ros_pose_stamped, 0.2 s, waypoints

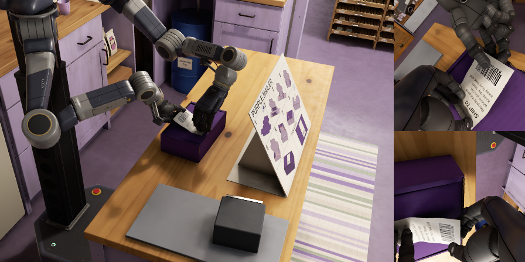R 455 -30 1010, 55 76 -34, -57 5 -82, 12, tips 15 33 124, 24 60 125, 6 60 125, -10 40 66, -22 39 60. L 543 -31 989, -1 4 -100, 36 93 4, 30, tips 15 -24 124, 21 -70 126, 4 -68 125, -13 -70 122, -27 -72 109. Base. Camera 897 -1153 1810, -26 77 -59, 94 35 4
right_pose: {position: {x: 0.4552, y: -0.0304, z: 1.0096}, orientation: {x: -0.688, y: 0.443, z: -0.031, w: 0.574}}
right_gripper: {position: 0.0121}
right_thumb: {thumb_x: 0.0150, thumb_y: 0.0332, thumb_z: 0.1243}
right_index: {index_x: 0.0239, index_y: 0.0603, index_z: 0.1251}
right_middle: {middle_x: 0.0062, middle_y: 0.0603, middle_z: 0.1254}
right_ring: {ring_x: -0.0100, ring_y: 0.0402, ring_z: 0.0659}
right_little: {little_x: -0.0216, little_y: 0.0387, little_z: 0.0595}
left_pose: {position: {x: 0.5432, y: -0.0306, z: 0.9886}, orientation: {x: -0.183, y: -0.983, z: -0.021, w: 0.009}}
left_gripper: {position: 0.0298}
left_thumb: {thumb_x: 0.0153, thumb_y: -0.0241, thumb_z: 0.1243}
left_index: {index_x: 0.0211, index_y: -0.0695, index_z: 0.1255}
left_middle: {middle_x: 0.0043, middle_y: -0.0683, middle_z: 0.1249}
left_ring: {ring_x: -0.0127, ring_y: -0.0699, ring_z: 0.1218}
left_little: {little_x: -0.0274, little_y: -0.0718, little_z: 0.1092}
base: {forward: 0.0000, left: 0.0000, turn_left: 0.000}

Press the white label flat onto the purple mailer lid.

right_pose: {position: {x: 0.4562, y: -0.0309, z: 1.0091}, orientation: {x: -0.686, y: 0.447, z: -0.037, w: 0.573}}
right_gripper: {position: 0.0129}
right_thumb: {thumb_x: 0.0151, thumb_y: 0.0321, thumb_z: 0.1244}
right_index: {index_x: 0.0239, index_y: 0.0604, index_z: 0.1251}
right_middle: {middle_x: 0.0062, middle_y: 0.0600, middle_z: 0.1254}
right_ring: {ring_x: -0.0100, ring_y: 0.0401, ring_z: 0.0658}
right_little: {little_x: -0.0216, little_y: 0.0395, little_z: 0.0582}
left_pose: {position: {x: 0.5425, y: -0.0286, z: 0.9831}, orientation: {x: -0.183, y: -0.983, z: -0.031, w: 0.012}}
left_gripper: {position: 0.0331}
left_thumb: {thumb_x: 0.0153, thumb_y: -0.0250, thumb_z: 0.1242}
left_index: {index_x: 0.0211, index_y: -0.0692, index_z: 0.1251}
left_middle: {middle_x: 0.0033, middle_y: -0.0759, middle_z: 0.1281}
left_little: {little_x: -0.0274, little_y: -0.0716, little_z: 0.1092}
base: {forward: -0.0002, left: 0.0000, turn_left: 0.000}
